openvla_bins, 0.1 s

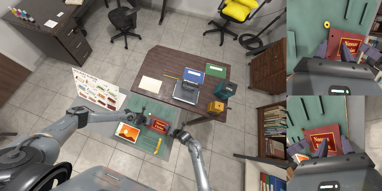R 206 269 905, -30 -4 95, 84 47 28, 44. L 59 214 925, 48 25 84, 84 15 -52, 44. Base. Camera 979, 0 -36 -93

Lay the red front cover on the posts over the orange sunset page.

128 128 128 128 128 128 119 128 128 128 128 128 128 119 128 128 128
